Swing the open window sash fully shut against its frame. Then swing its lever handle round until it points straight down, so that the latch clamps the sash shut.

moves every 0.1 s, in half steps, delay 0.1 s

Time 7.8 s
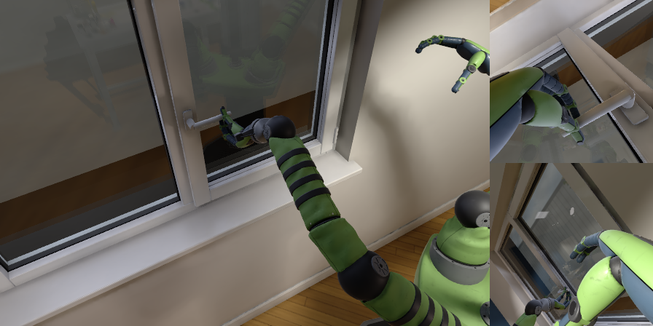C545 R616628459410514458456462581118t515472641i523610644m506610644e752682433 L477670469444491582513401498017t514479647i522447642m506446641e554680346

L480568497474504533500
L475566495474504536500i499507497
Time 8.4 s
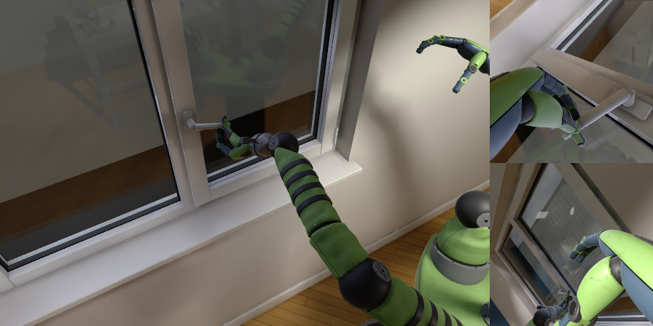C545 R617628459410514458456462581118t515472641i523610644m506610644e753682433 L475679468451491587546413517018t515481647i522449641m506447641e553679341

L455558483473502534500
L450556481473500534500
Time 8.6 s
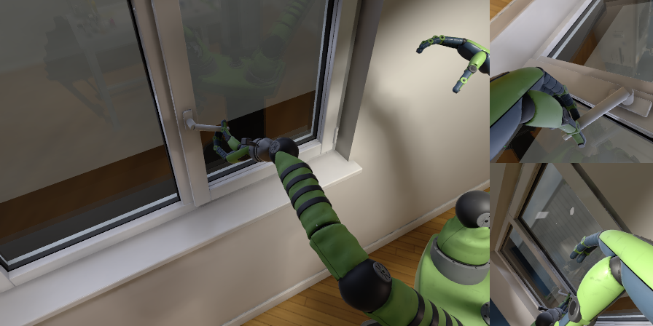C545 R617628459410514458456462581118t515472641i523610644m506610644e752682433 L474682467453492588556421523018t515481647i522449641m506447641e552679340

L448552477471500535500
L445548476472500537500
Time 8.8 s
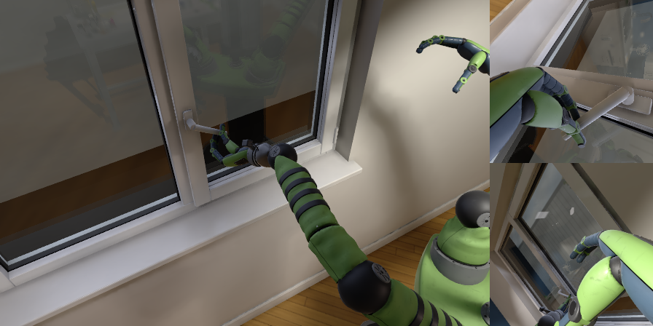C545 R617628459410514458456462581118t515472641i523610644m506610644e752682433 L472685466455493589565430528018t515481647i522449641m506447641e552680339

R493500499 L442544474472500537500
L439540473474498536500
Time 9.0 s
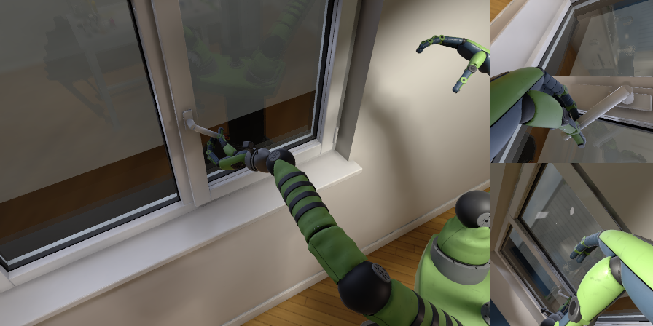C545 R617628459410514458456462581118t515472641i523610644m506610644e752682433 L470687465457495590574441532018t515482647i522449641m506447641e552680339

L436536472473498534500
L435530470473496534500
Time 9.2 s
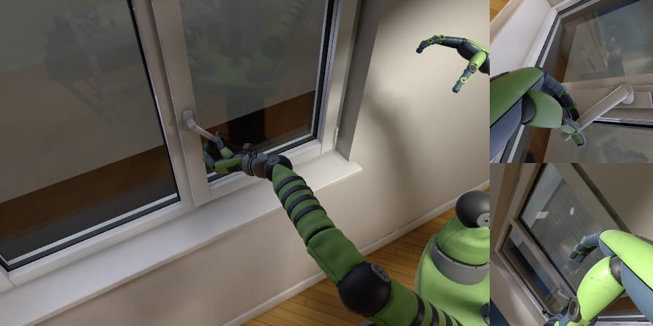C545 R617628459410514458456462581118t515472641i523610644m506610644e752682433 L467689464458497591580452536018t514482647i522450641m506447641e551680338

L433526469472496537500
L433522469472496537500
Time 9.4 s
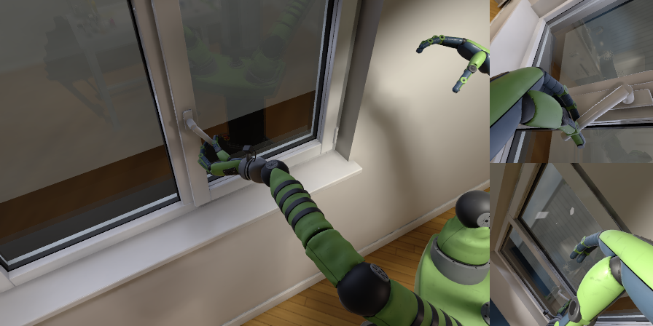C545 R617628459410514458456462581118t515472641i523610644m506610644e752682433 L465691463458500591585465539018t513482647i522450641m506447641e551680338

L433516469474496536500
L433510469475496535500
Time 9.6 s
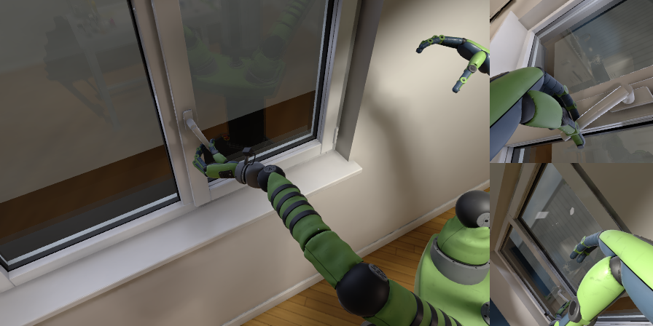C545 R617628459410514458456462581118t515472641i523610644m506610644e752682433 L462692461459503591589478541018t513482647i522450641m506447641e551681338

L435506470478494532500
L439502473483494524500
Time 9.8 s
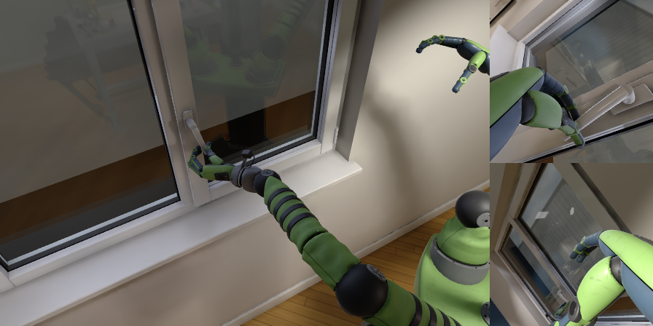C545 R617628459410514458456462581118t515472641i523610644m506610644e752682433 L458693459458506591590494542018t512482646i522450641m506447641e550682338

L444500475489494514500
L448498477
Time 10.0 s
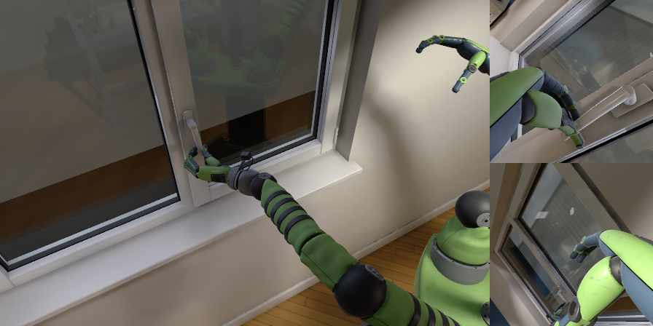C545 R617628459410514458456462581118t515472641i523610644m506610644e752682433 L456693458457507590590500543018t512482646i522450640m506447641e550682338

L451496480
L454496481
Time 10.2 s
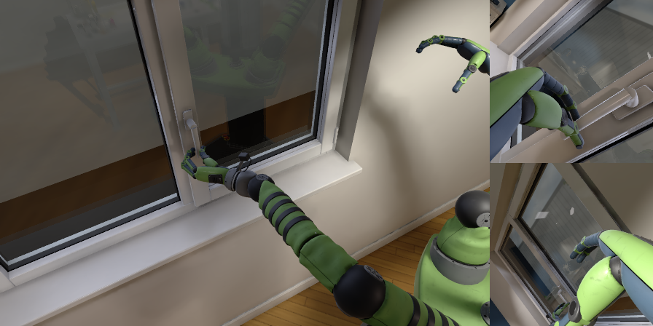C545 R617628459410514458456462581118t515472641i523610644m506610644e752682433 L455693457457508590590502543018t511482646i522450640m506447641e550682338

hold
hold
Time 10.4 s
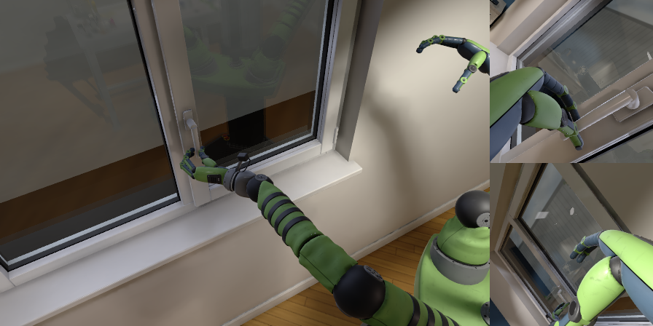C545 R617628459410514458456462581118t515472641i523610644m506610644e752682433 L454693457458508590591502542019t510483646i522451640m506447641e550682338

hold
L478500493t505474500i500502499
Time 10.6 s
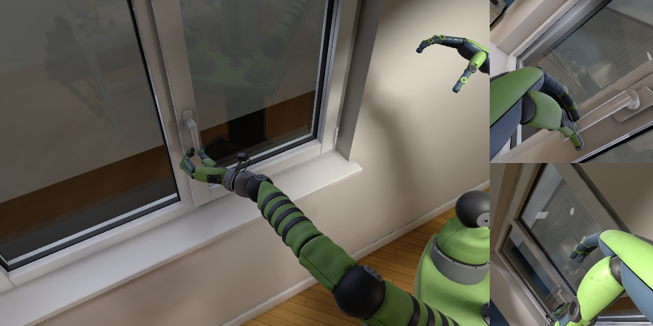C545 R617628459410514458456462581118t515472641i523610644m506610644e752682433 L454693457458508590591502542019t510483646i521452640m506447641e550683338

L493504499t502491501i500501500
L498504505t500501500i500499500m500499500
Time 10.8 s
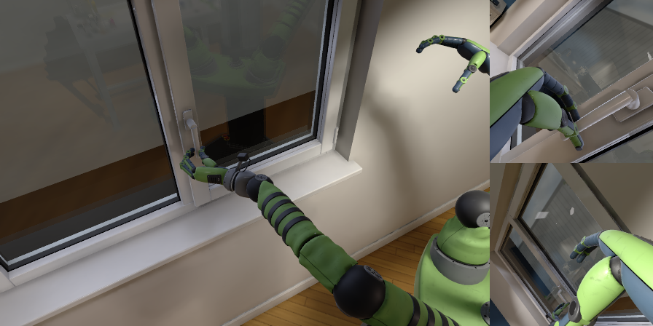C545 R617628459410514458456462581118t515472641i523610644m506610644e752682433 L454693457457508590590502543019t510483646i522451640m506447641e550682338

L500504504t499502500i500499500m500498500
R499500498 L505502502t499502500i500498500m500497500
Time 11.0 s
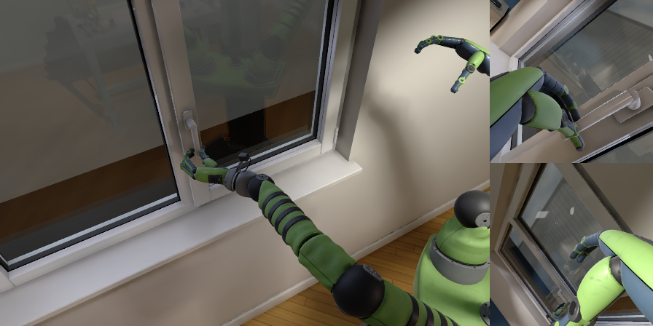C545 R616628459410514458456462581118t515472641i523610644m506610644e752682433 L454693457456507589590502544022t511486646i522451640m506447640e550682338

L512500492t499501500i500497500m500497500
L522496473t500505500i500492501m500492501
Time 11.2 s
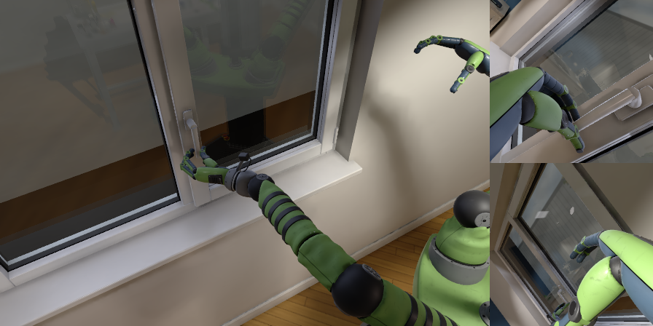C545 R615629459410514458456462581118t515472641i523610644m506610644e752682433 L454694457455508589589502545024t510486646i522449640m506445640e550682338

R504498495 L533492450t503510499i501484502m500484502e502472443
L542490424t504513498i501474502m500483502
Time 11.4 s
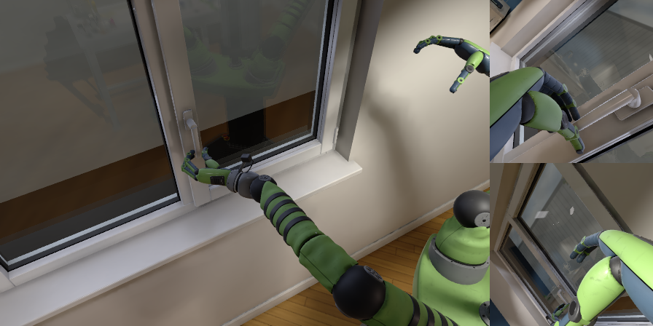C545 R615629459410514458456462581118t515472641i523610644m506610644e752682433 L456694455455508589589502545032t510489646i522444641m506440641e550680337

L547490408t504508499i501481502m500486502
R500498496 L546490406t502502500m500492501
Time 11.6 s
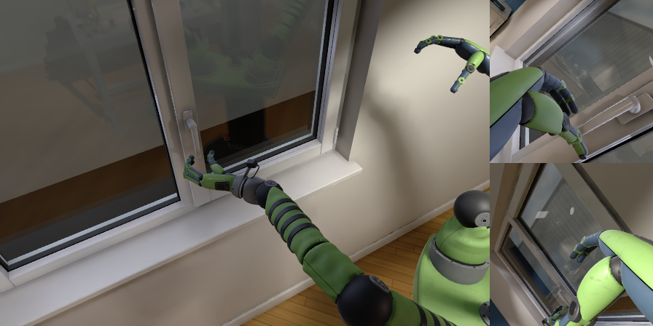C545 R616629459410514458456462581118t515472641i523610644m506610644e752682433 L460693448455507589589502545055t513497645i523427643m506428643e551677330

L541492418
L527494448
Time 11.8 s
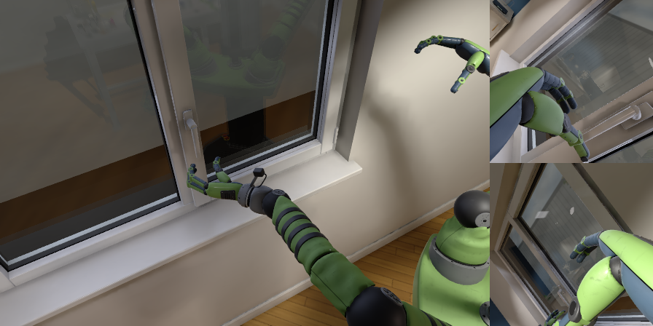C545 R616628459410514458456462581118t515472641i523610644m506610644e753682433 L464692440455507589589502545061t514498645i523422643m506423643e553672321

L512496476
L504498495
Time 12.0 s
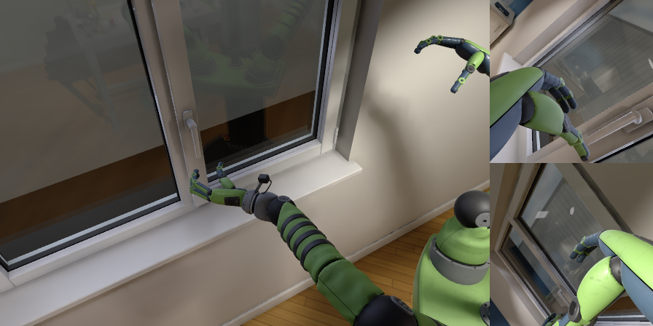C545 R616628459410514458456462581118t515472641i523610644m506610644e752682433 L467692435455507589589502545061t514498645i523422643m506422643e555669315

hold
hold
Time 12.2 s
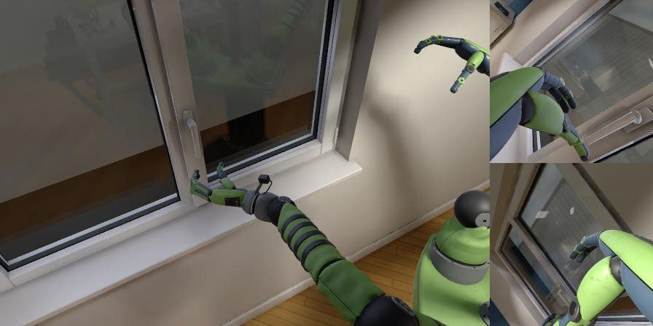C545 R616628459410514458456462581118t515472641i523610644m506610644e752682433 L467692435455508589589502545061t514498645i523422643m506422643e555669315

R504498498
hold
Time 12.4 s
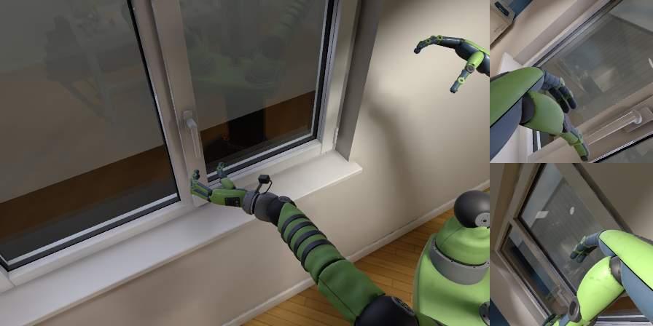C545 R615628459410514458456462581118t515472641i523610644m506610644e752682433 L467692435455508589589502545061t514498645i523422643m506422643e555669315

L501496497
L503496496
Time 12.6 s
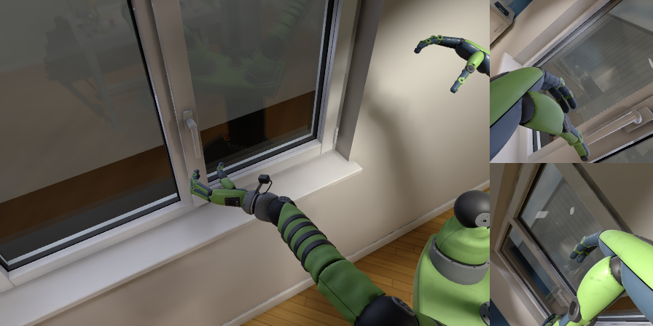C545 R616628459410514458456462581118t515472641i523610644m506610644e752682433 L467692435455508589589502545061t514498645i523422643m506422643e555669315

hold
hold
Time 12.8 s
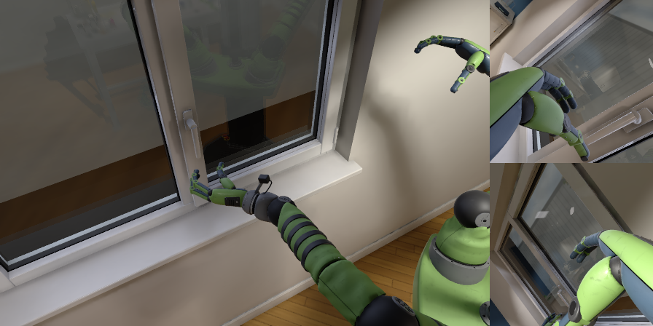C545 R616628459410514458456462581118t515472641i523610644m506610644e752682433 L467692435455508589589502545061t514498645i523422643m506422643e555669315

hold
hold
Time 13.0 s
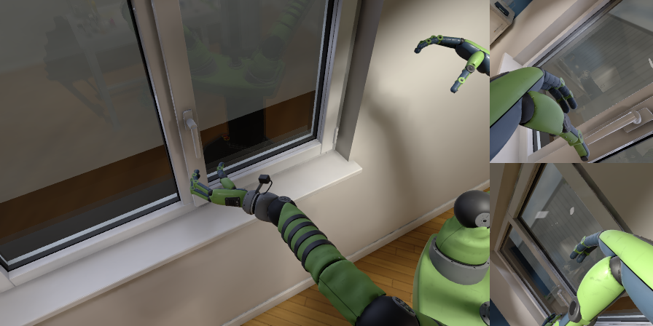C545 R616628459410514458456462581118t515472641i523610644m506610644e752682433 L467692435455508589589502545061t514498645i523422643m506422643e556668315

hold
hold
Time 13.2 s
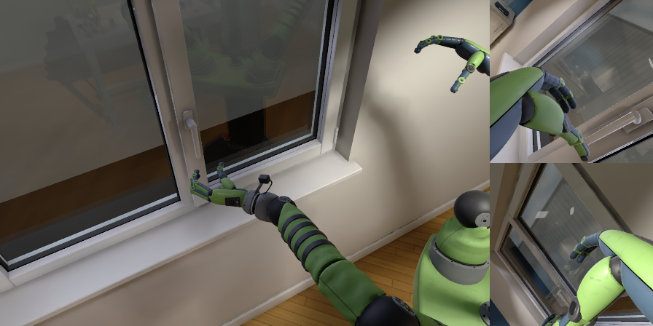C545 R616628459410514458456462581118t515472641i523610644m506610644e752682433 L467692435455508589589502545061t514498645i523422643m506422643e556668315

hold
hold
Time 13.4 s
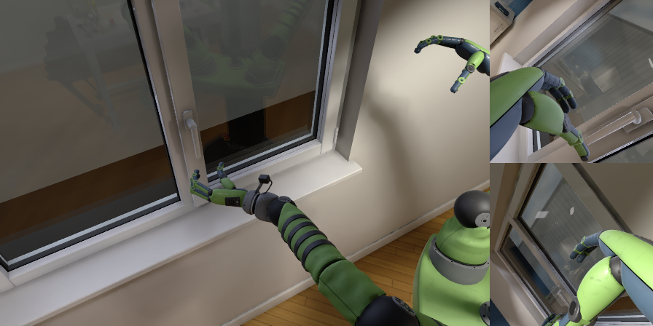C545 R616628459410514458456462581118t515472641i523610644m506610644e752682433 L467692435455508589589502545061t514498645i523422643m506422643e556668315

hold
hold
